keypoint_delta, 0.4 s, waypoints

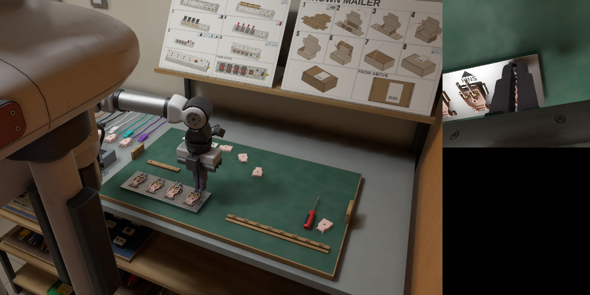R -59 651 832, 0 100 0, 90 0 -43, 5. Base. Camera 1505, 0 54 84, 100 0 0

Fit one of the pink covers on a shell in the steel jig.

R530486518470501513530500489 B500500500
